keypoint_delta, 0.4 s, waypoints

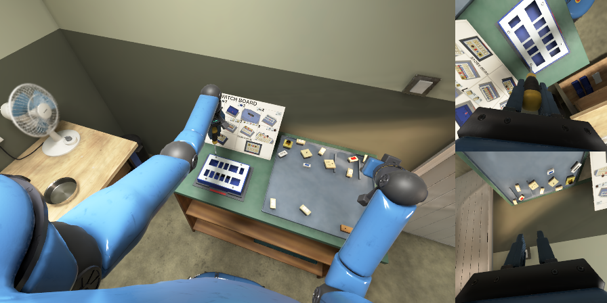R 459 535 350, 38 62 69, -87 0 49, 26. L -62 708 626, 0 100 0, -90 0 -44, 30. Base. Camera 945, 0 80 60, 100 0 0

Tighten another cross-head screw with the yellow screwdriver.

R500500500 L499498498541499501461499497 B500500500
